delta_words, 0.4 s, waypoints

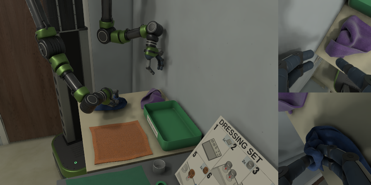R -114 710 1110, 38 68 63, -35 73 -58, 0, tips 0 -20 143, 12 -5 144, -12 -5 144. L 116 574 1253, 31 95 1, -71 23 -67, 40, tips 0 29 145, 12 -28 146, -12 -28 146. Base. Camera 1564, 1 50 86, 100 -2 0

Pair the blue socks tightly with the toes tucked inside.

R left 2 down 2 tipaway 1t500518493i500486492m500487492 L down 1 tipaway 0 close 1t500500500i500501500m500499500 B500500500
